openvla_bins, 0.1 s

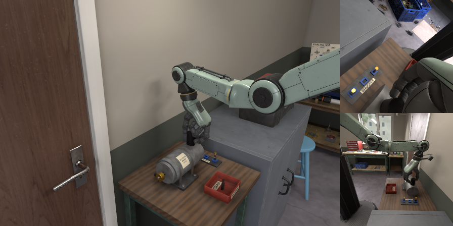R 90 89 1055, -30 78 55, 81 52 -29, 39, tips 20 26 149, 31 84 150, 8 86 150, -13 52 68. Camera 673, 1 -91 -41

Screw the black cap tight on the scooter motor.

128 128 128 129 110 120 92 128 128 128 128 128 128 128 128 128 128 127 130
